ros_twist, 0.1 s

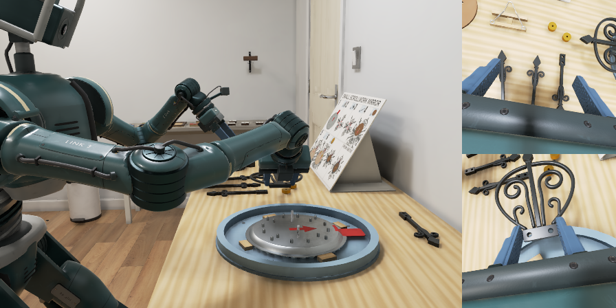R 577 61 891, 0 72 -70, 100 -1 -1, 51. L 469 326 942, 64 -6 -77, -9 -100 0, 110. Base. Camera 457 -846 1148, 0 98 -20, 100 -1 -3

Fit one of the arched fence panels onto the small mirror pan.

right_twist: {linear: {x: 0.000, y: 0.000, z: 0.000}, angular: {x: 0.00, y: 0.00, z: 0.00}}
right_gripper: {position: 0.041}
left_twist: {linear: {x: 0.000, y: 0.000, z: 0.000}, angular: {x: 0.00, y: 0.00, z: 0.00}}
left_gripper: {position: 0.110}
cmd_vel: {linear: {x: 0.036, y: -0.095}, angular: {z: -0.03}}
